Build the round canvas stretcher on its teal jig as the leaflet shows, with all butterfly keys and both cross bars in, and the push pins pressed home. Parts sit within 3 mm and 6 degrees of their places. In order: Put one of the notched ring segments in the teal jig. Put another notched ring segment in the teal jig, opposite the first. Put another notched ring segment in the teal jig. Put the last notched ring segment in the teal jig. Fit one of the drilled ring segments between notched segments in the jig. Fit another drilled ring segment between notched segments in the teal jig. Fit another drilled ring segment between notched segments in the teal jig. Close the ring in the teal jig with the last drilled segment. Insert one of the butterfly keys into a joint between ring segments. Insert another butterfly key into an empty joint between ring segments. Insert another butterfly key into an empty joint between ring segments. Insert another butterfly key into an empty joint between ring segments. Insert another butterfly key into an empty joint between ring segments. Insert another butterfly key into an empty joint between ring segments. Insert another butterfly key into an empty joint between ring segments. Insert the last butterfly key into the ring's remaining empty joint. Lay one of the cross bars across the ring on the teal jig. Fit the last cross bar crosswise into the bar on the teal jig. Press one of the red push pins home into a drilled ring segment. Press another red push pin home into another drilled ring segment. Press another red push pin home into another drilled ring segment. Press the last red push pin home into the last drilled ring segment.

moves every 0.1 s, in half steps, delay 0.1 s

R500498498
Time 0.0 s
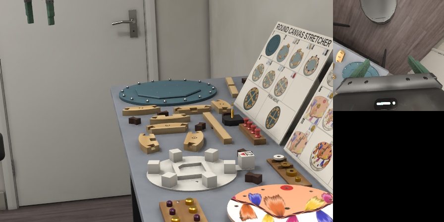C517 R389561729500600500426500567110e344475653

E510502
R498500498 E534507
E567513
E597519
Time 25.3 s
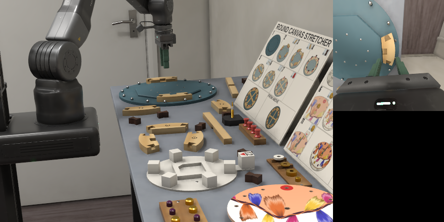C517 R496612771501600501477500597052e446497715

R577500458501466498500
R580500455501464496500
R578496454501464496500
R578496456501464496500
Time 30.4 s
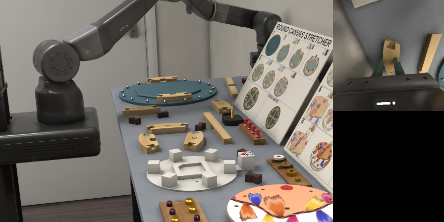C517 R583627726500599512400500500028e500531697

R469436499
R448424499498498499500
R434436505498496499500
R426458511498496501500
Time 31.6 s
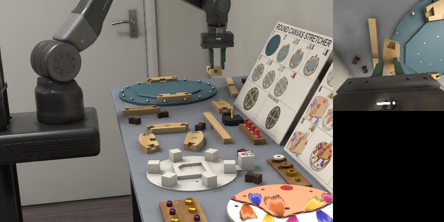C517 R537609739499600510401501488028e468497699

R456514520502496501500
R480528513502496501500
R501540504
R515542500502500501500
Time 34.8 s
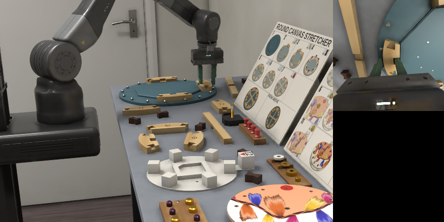C517 R532625743498599511401500485036e472504705

R497460497
R495444490
R493440481500500500503
R484460456
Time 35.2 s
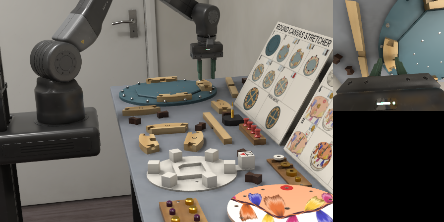C517 R532617743498599511401500485036e469500702

R476484432
R470496412498500499500
R466498402
R464498397498500499500
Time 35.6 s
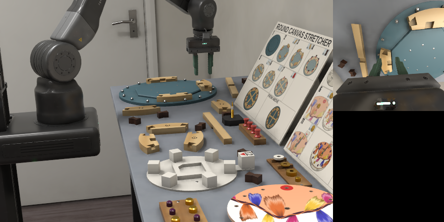C517 R527612729498599511401500485039e464493694

R464498397496498499500
R464498397
R464498397
R464498397496500501500
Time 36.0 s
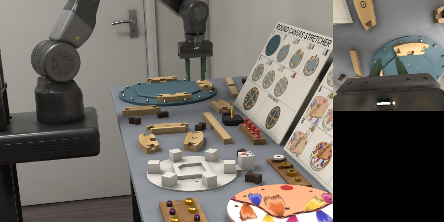C517 R520612707499600509401500484039e459486683

R463500399
R463500399
R464498397496500499500
R464498397
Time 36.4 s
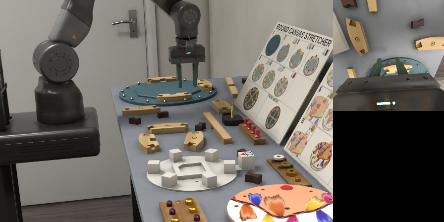C517 R511612681499600508401500484039e453481670

R463500399
R465500400496500501500
R465500400
R465498400496498499500
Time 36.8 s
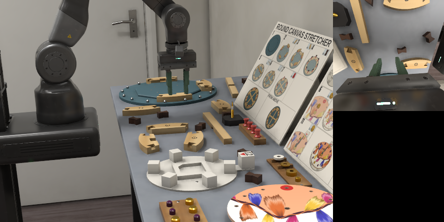C517 R503612659499600506401500484039e449478661

R464498397496498499500
R464500397
R466500398496500501500
R466500398494500500500
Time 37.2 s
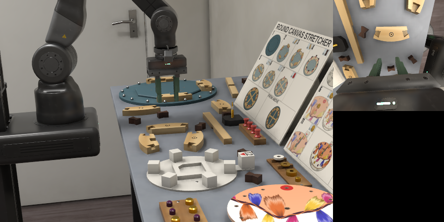C517 R496612639500600505401500483039e446477654

R465500400
R465498400496500499500
R467498399
R469500401496500501500
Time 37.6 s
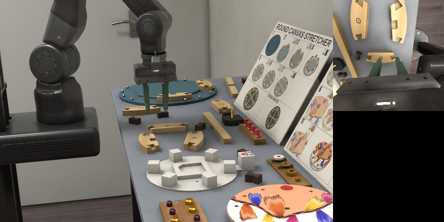C517 R488612617500600503401501483039e445477646

R469504407
R475512430496498501500
R484522454
R494534477
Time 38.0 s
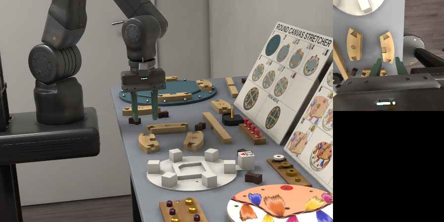C517 R481614596500600501402500482039e447480635

R498540491
R501530498
R499516502
R499506502
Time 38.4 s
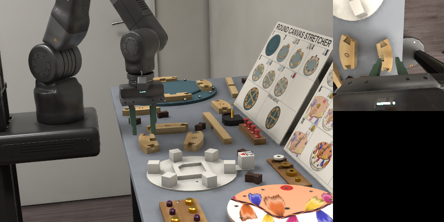C517 R480621594500600500402500482039e452482631

R499502502
hold
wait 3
R499500504
hold
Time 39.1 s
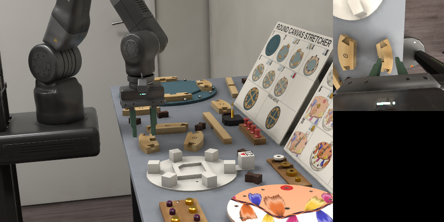C517 R480622594500600500402500482039e453483631

hold
R499498502
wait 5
R498506501
R498514501
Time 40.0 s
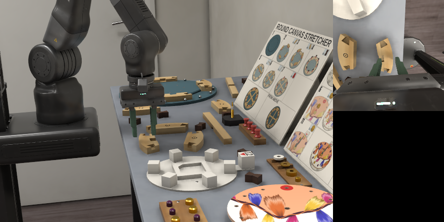C517 R481622595500600500402500482039e453483631

R499520502
R499520502
R499514502
R500508500
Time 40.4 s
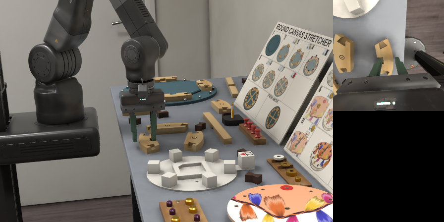C517 R480626595500600500402500482039e457485628

hold
hold
R498498501500500500461
hold
hold
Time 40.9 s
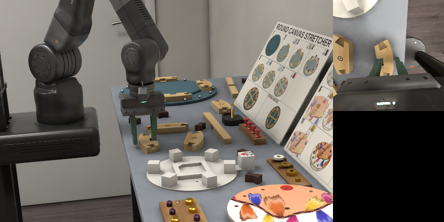C517 R480627594500600500402500482039e458485628

hold
hold
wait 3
R499478502
R499454504
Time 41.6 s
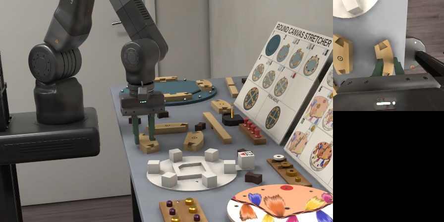C517 R480627594500600500402500482028e458485628

R500428508
R499416518
R495440544
R491474572502500501500
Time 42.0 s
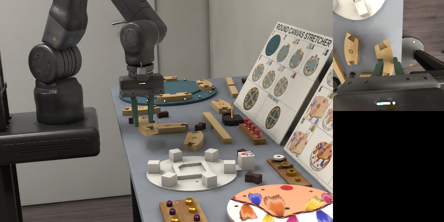C517 R480613596500600500402500482028e445479636

R489492593
R485498606
R484500612502502499500
R485500613
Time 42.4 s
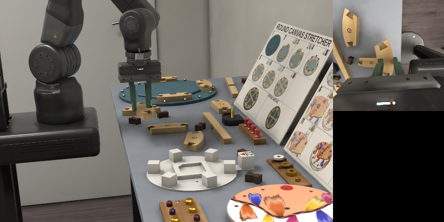C517 R478610615499600500402499482028e436475647

R485500613504500499500
R485500613
R485500613
R484500612504500501500
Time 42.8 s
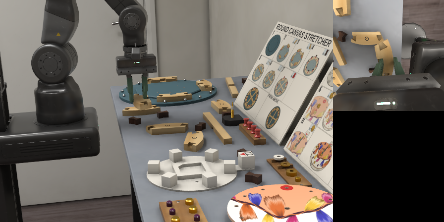C517 R475609640500600501401500483028e427473655

R484500612
R484500612
R484502612
R484502612502502501500
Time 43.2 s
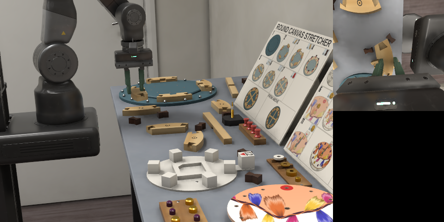C517 R471609664500600501401500483028e422473659

R484500612
R484500612
R484500610
R484500610
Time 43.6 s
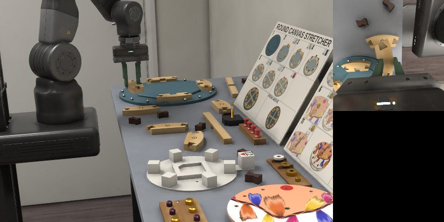C517 R468610689500600501401500484028e423473665

R482500611
R482500611500502500500
R482500609
R483502601
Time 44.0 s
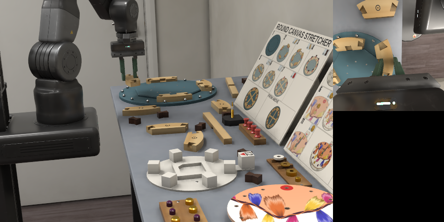C517 R464610713500600501401500484028e425475676

R486512581
R489526557500500500500
R493540529
R497548510
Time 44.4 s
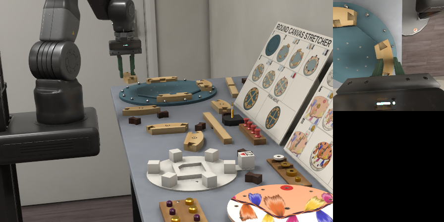C517 R460612731500600500401500484028e427478689

R498538499
R499522498500500500500
R499508498
R501502498
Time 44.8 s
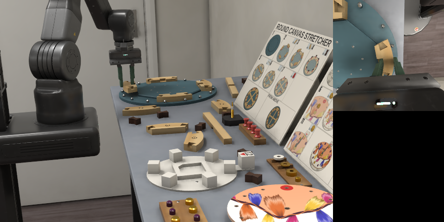C517 R460621732500600500401500484028e429482697

hold
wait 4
R501498496
hold
hold
